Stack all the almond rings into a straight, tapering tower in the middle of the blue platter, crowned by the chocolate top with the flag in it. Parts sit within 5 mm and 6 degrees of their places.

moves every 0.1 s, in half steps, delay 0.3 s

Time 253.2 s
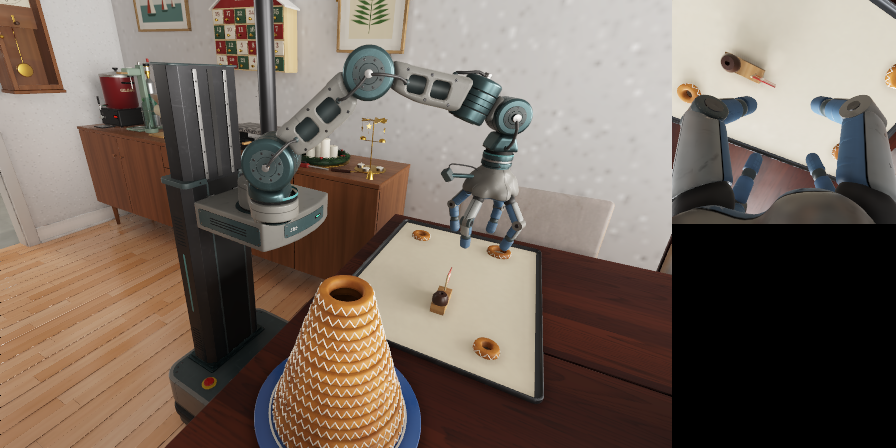C525 R589587429500600500574500567100t500441657i559500658m500559658r441500658e521507432

R571540576
R569542574
R567542573
R561540565
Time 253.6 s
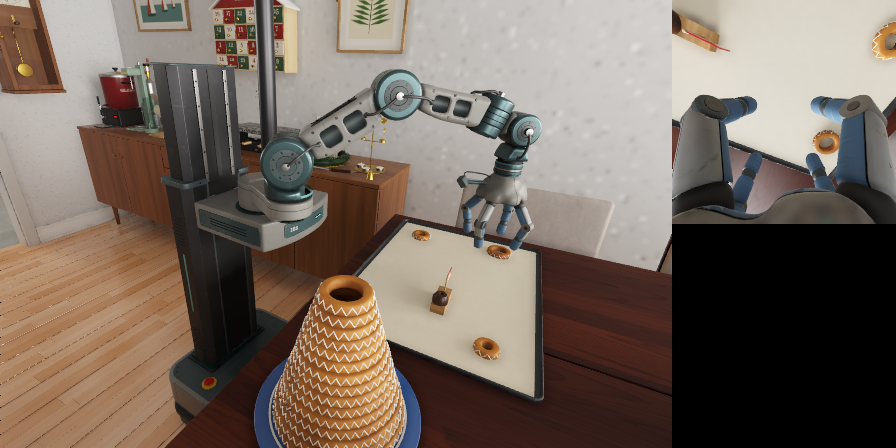C525 R605596445499600500574500567100t500441657i559500658m500559658r441500658e536517442

R553536555
R540534542
R528530530
R515524514e511528512
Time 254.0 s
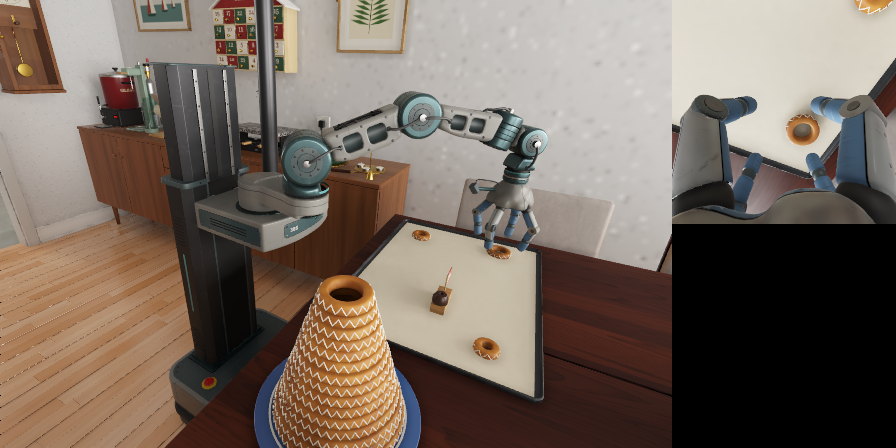C525 R618604460499600500574500567100t500441657i559500658m500559658r441500658e549528453

R506518506
hold
R500502500
hold
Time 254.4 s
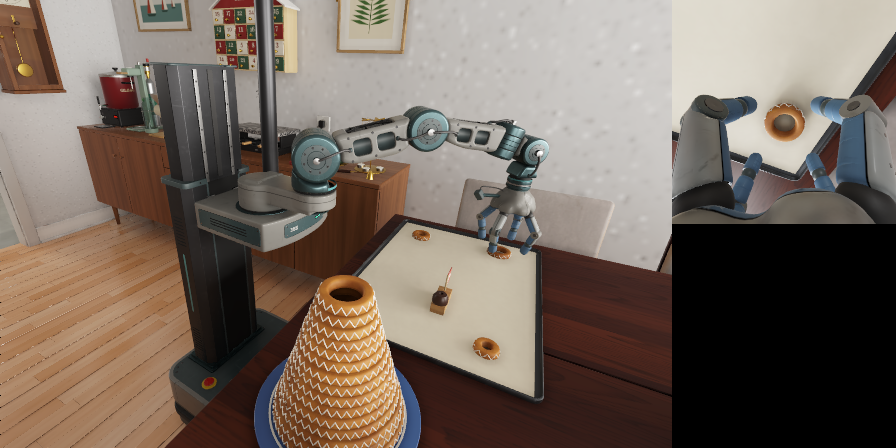C525 R624610466500600500574500567100t500441657i559500658m500559658r441500658e553534457

hold
R498510499t500512500i488500500m500488500r512500500
R499522502
R499524502t500512500i488500500m500488500r512500500
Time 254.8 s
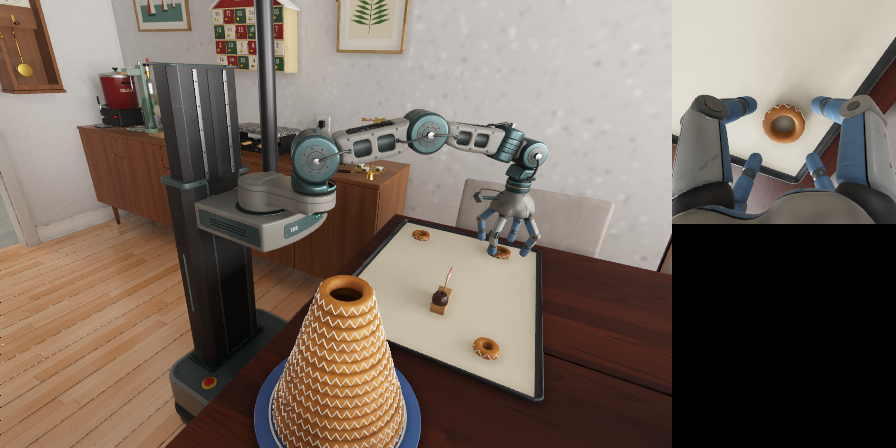C525 R624611466500600500574500567100t500441657i559500658m500559658r441500658e553534457

R499516502t500512500i488500500m500488500r512500500
R498508499t500512500i488500500m500488500r512500500
Rt500512500i487500500m500487500r513500500
R500500500
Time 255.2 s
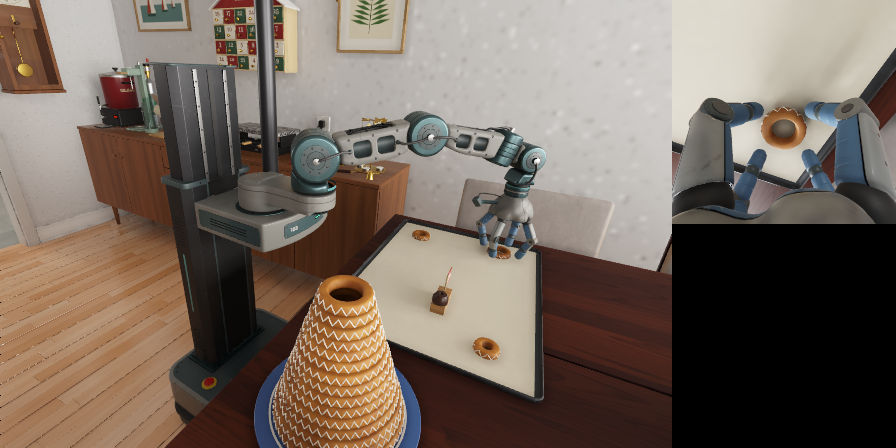C525 R623615466500600500574500567074t500454658i547500658m500547658r453500658e553535457

Rt500502498i495500498m500495498r504500498
Rt500502498i494500497m500494497r505500497
R500500500
R500496500t500503499r504500498
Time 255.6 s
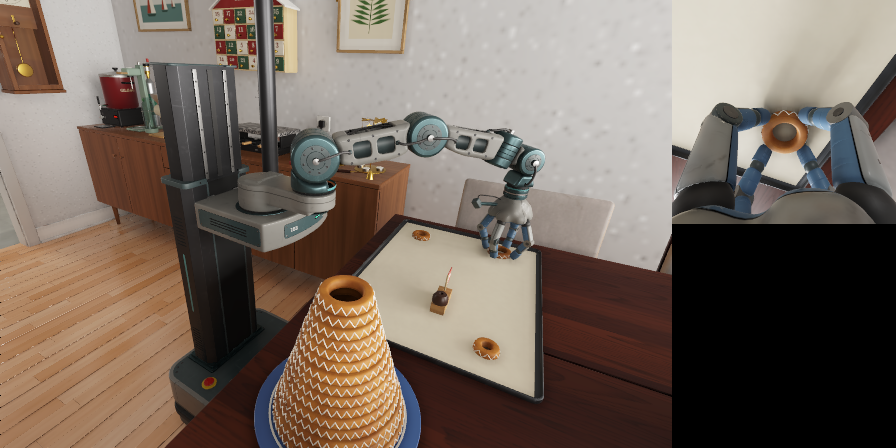C525 R623615466500600500574500567058t500463659i539500659m500540659r462500659e553535457

R500486500i495500498
R498476499
R492464490
R481456478
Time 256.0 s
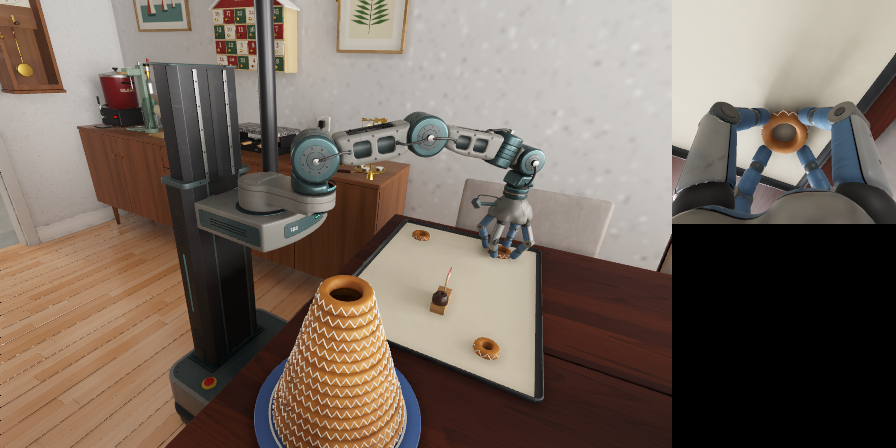C525 R623615466500600500574500567058t500462657i539500658m500540657r461500657e553535457

R462452459
R447450442
R435450430e439446443
R431454426e433450441
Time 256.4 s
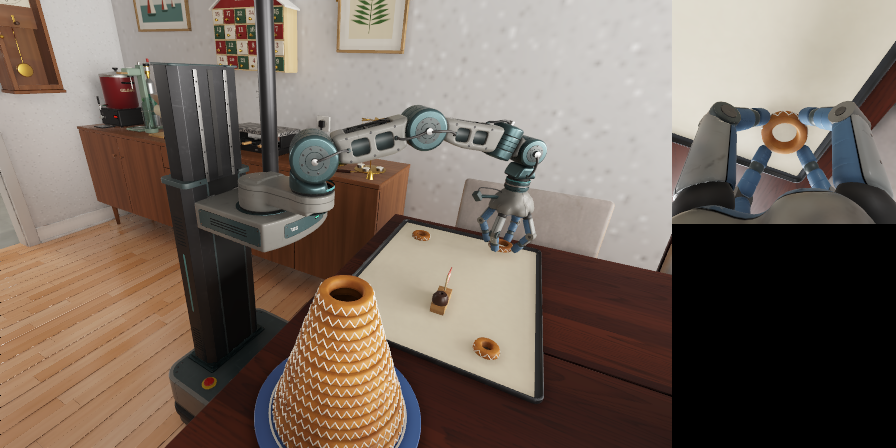C525 R620607463500600500574500567058t500462657i539500657m500540657r461500657e548527453

R429458424
R429458424
R429458424
R429460424
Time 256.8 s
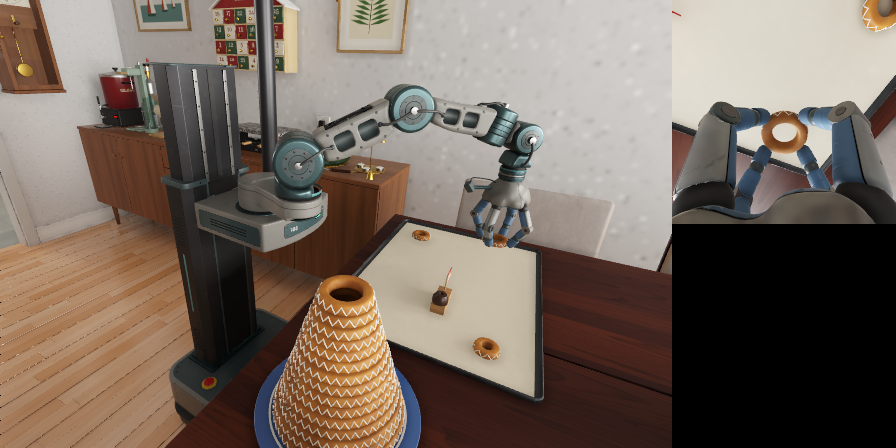C525 R607597448501600500575499567058t500462657i539500657m500539657r461500657e534516441

R428462423
R428462423
R431462423
R431464423e435476464
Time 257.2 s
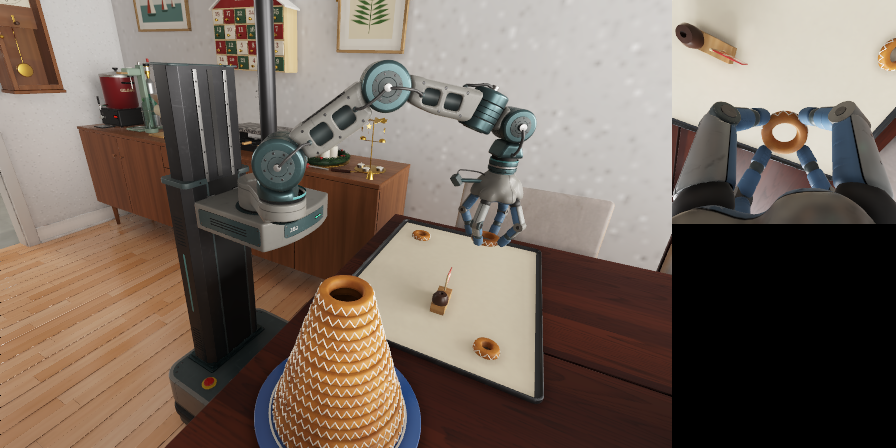C525 R591589432501600500574499567058t500462657i539500657m500539657r461500657e519506431

R429464424e433478467
R426464422e437478469
R429464422
R429466422
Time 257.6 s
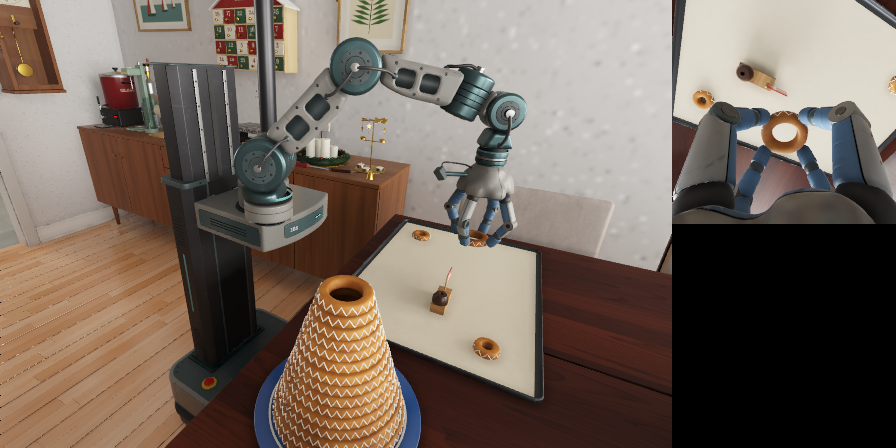C525 R576581415501600500574499567058t500462657i539500657m500539657r461500657e504499423

R428466423
R428466423
R429468422
R429468422
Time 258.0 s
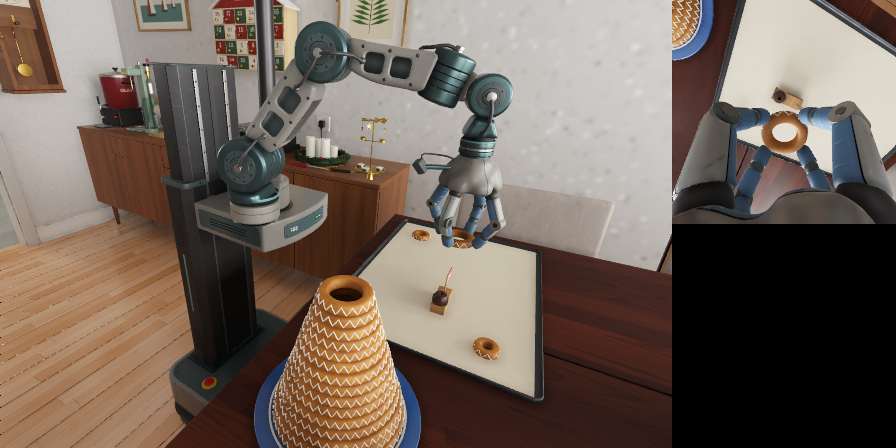C525 R561573398501600500574499567058t500462657i539500657m500539657r461500657e491494418

R429468422
R428468423
R427470421
R427472421e463504476
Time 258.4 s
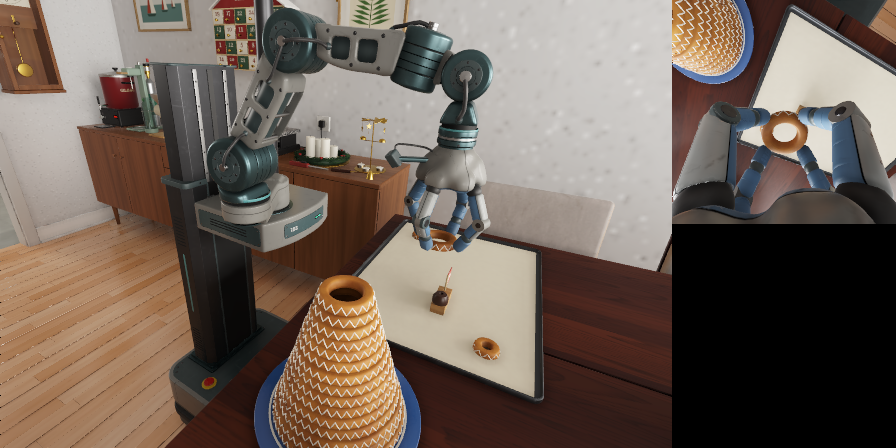C525 R545566381500600500574499567058t500462657i539500657m500539657r461500657e480492413

R427472421e467506474
R428474423e471506475
R431478426
R433482427
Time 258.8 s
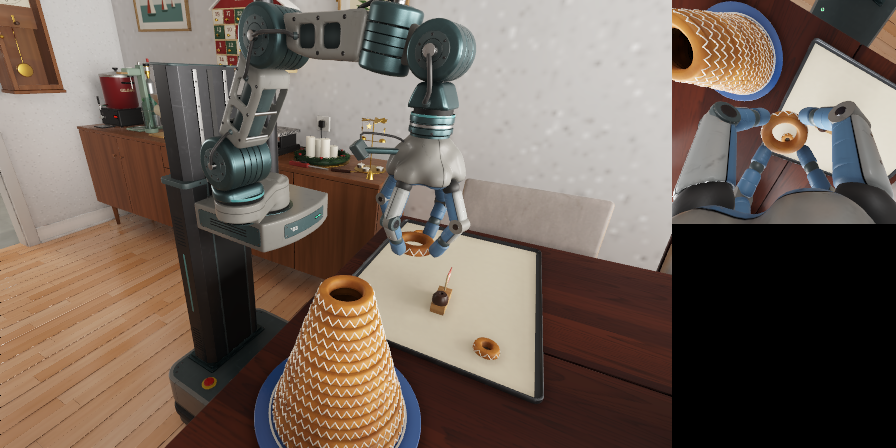C525 R529560365500600500574499567058t500462657i539500657m500539657r461500657e472492408

R440486434
R448494443
R458504454
R466514464
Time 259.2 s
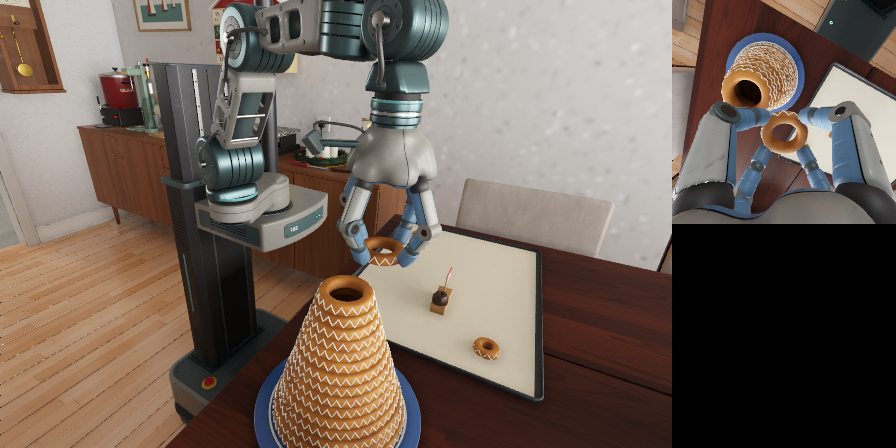C525 R513555347500600500574499567058t500462657i539500657m500539657r461500657e467493402

R481524478
R492530490
R499526497
R500516500
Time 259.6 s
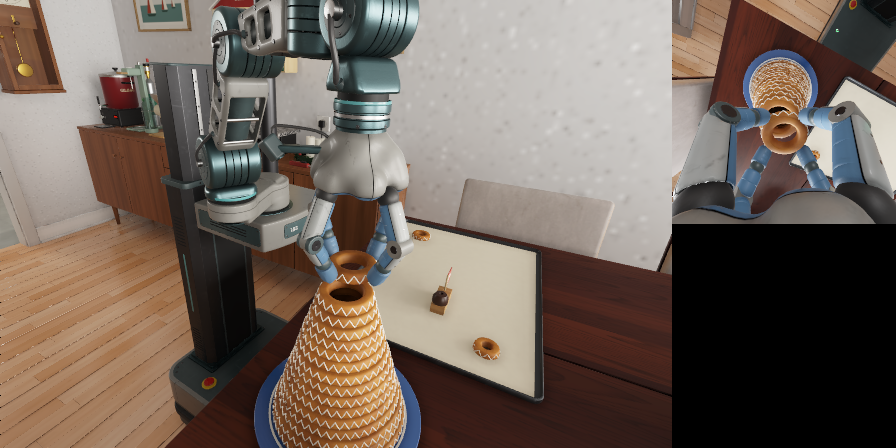C525 R506557339500600500574500567058t500462657i539500657m500539657r461500657e465495398

hold
hold
hold
Rt500502499i496500499m501496498r503500499
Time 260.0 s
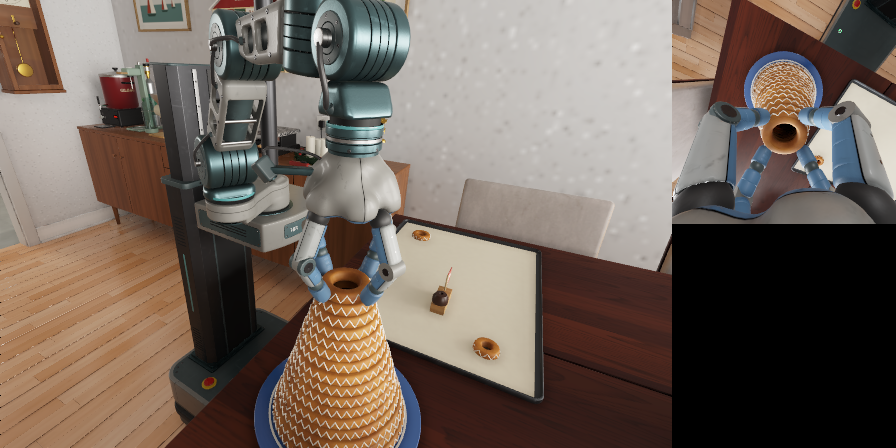C525 R505561339500600500574500567058t500462657i539500657m500539657r461500657e465496398

R500496500t500501500i499500500m500499500r501500500
R500488500t500499500i501500500m500501500r499500500
R502476501t500497500i503500500m500503500r497500500
R505464508t500495500i505500500m500505500r495500500
R507458519t500484500i515500500m500514500r485500500
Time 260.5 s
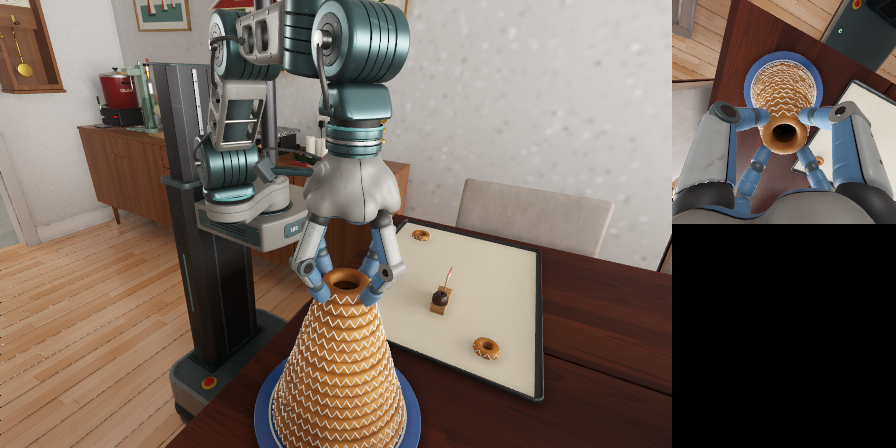C525 R505561339500600500574500567059t500462657i540500657m500540657r461500657e465495398

R518468540i513500500
R528482560i509500500
R537498580
R540510594
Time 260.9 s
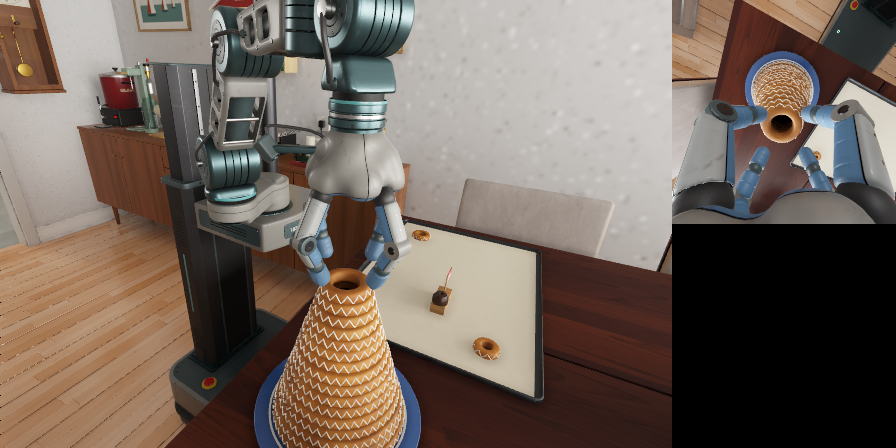C525 R506553341500600500574500567079t500451657i549500657m500549657r452500657e465493401

R542520598e488484545
R542526598e490490539
R542528595
R543530596
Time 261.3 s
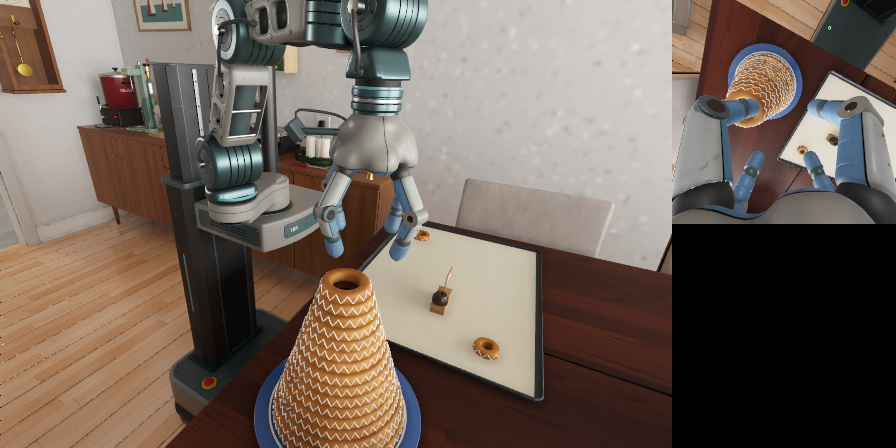C525 R514554359500600500575500567090t500445657i555500657m500555657r445500657e463489412

R543532596
R542532595
R542532595
R542534595
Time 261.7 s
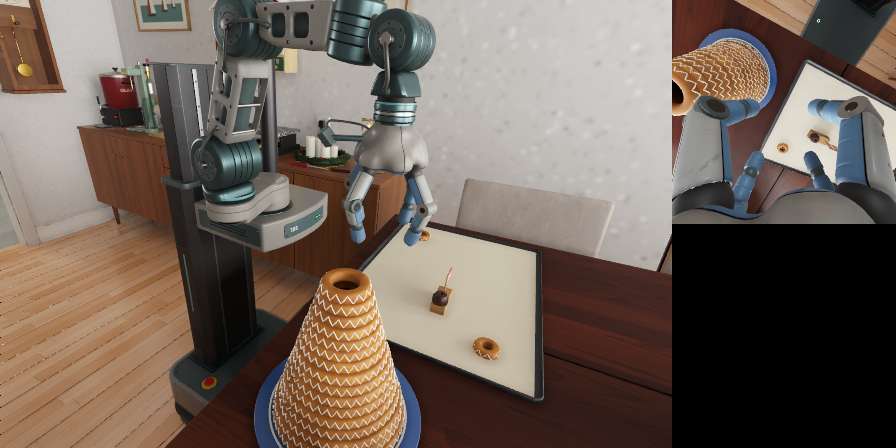C525 R524560380500600500575500567091t500445657i555500657m500555657r445500657e463487419

R543536593
R543536593
R543536593
R541536592
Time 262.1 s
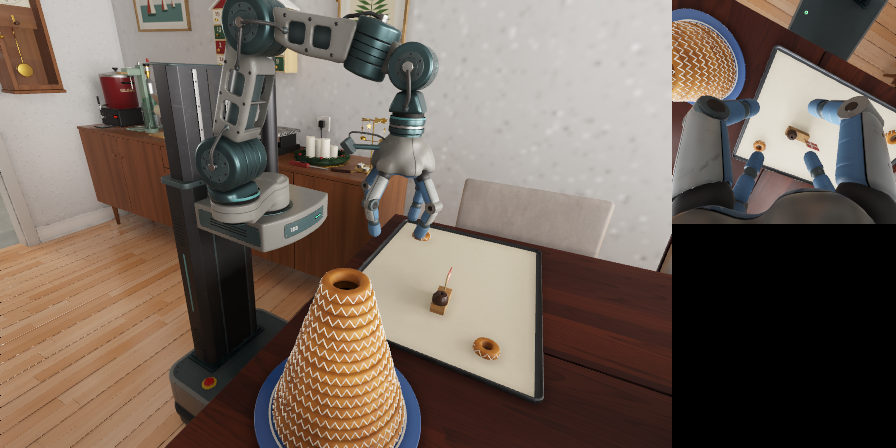C525 R533567400500600500575500567091t500445657i555500657m500555657r445500657e467486424

R540538594
R541538592
R541538592
R541540592e550520529
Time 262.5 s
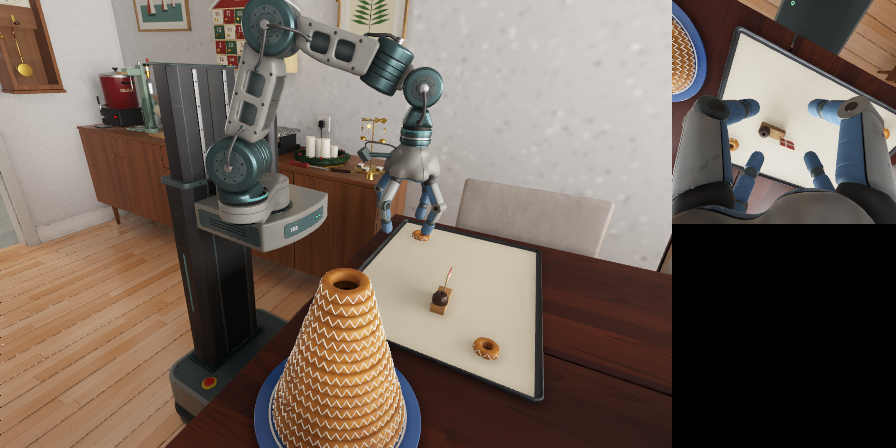C525 R542575420500600500575500567091t500445657i555500657m500555657r445500657e475487428

R541540592e553528532
R539540591
R541542592
R541542592
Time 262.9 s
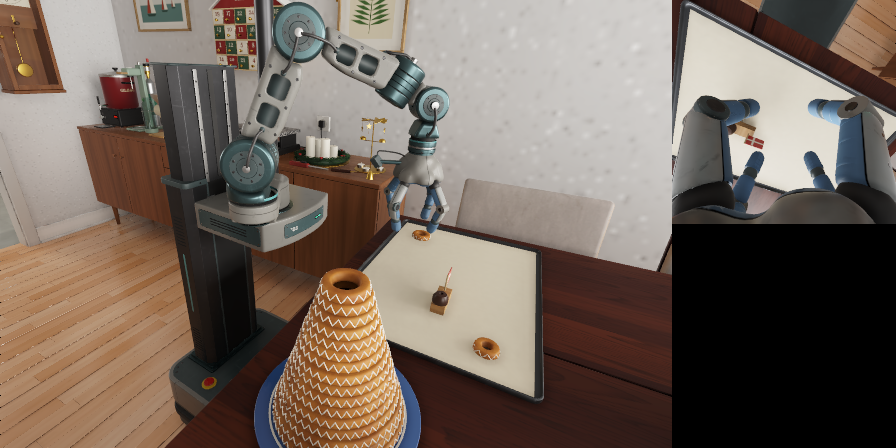C525 R550584441500600500575501567091t500445657i555500657m500555657r445500657e487491434

R541542592
R540542590
R540544587
R536544585
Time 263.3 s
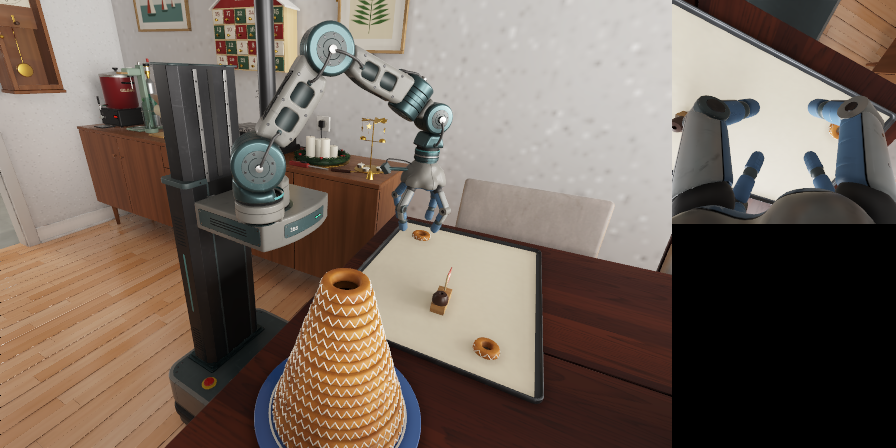C525 R559593461500600500575501567091t500445657i555500657m500555657r445500657e500496443

R533540575
R529536563
R522534547e530530531
R515530533e521528523
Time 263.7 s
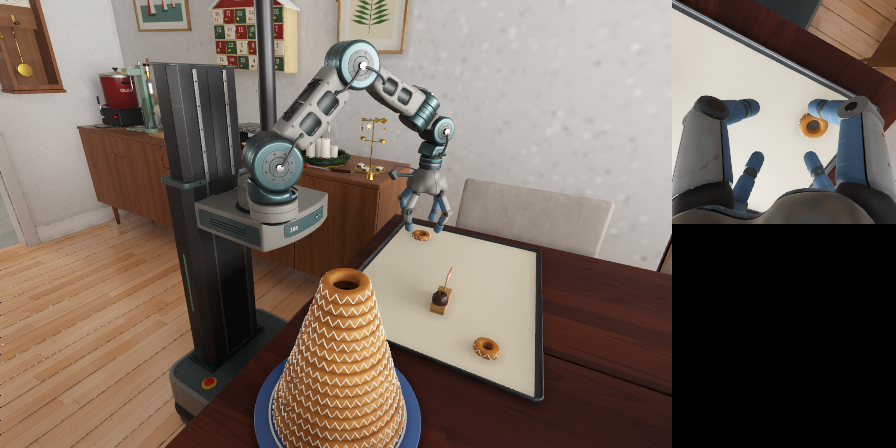C525 R567602479500600500574500567091t500445657i555500657m500555657r445500657e512503453

R507524519
R501516506
R500508500
hold
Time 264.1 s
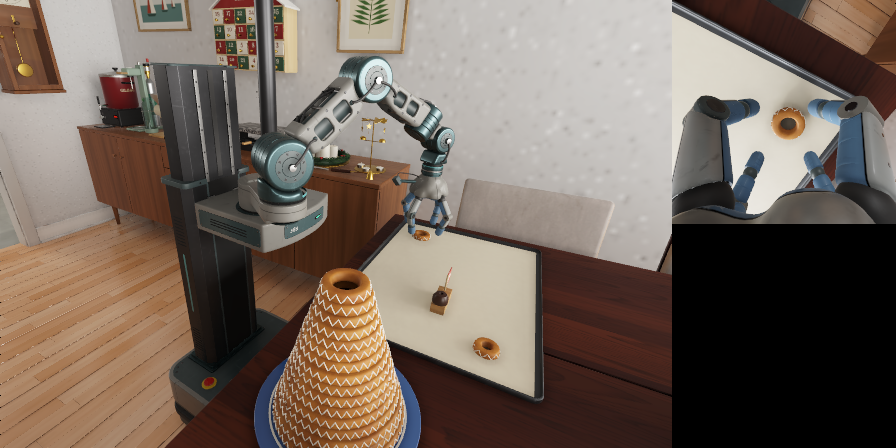C525 R572609489500600500574500567091t500445657i555500657m500555657r445500657e517508459

R500500500
hold
R501502498t500506500i494500500m500494500r506500500
R500510500t500512500i488500500m500488500r512500500
